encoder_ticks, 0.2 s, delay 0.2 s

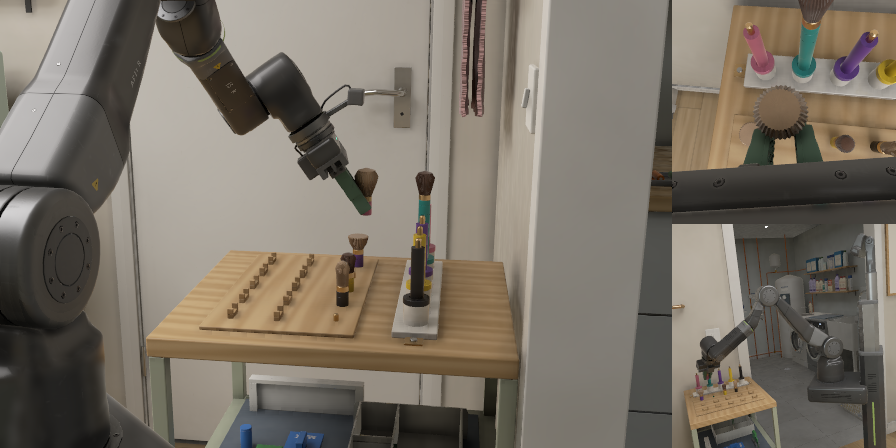R joints -36 53 71 -42 54 -81, 676 242 124, 44 -35 -83, -62 -78 0, 17. Torso joints 436. Base. Camera -149 -686 416, 62 74 -25, 77 -64 0
1636,2647,2861,1572,2662,1129,17,436,0,0,2048

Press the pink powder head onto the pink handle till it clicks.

1667,2672,2727,1613,2730,1023,0,436,0,0,2048
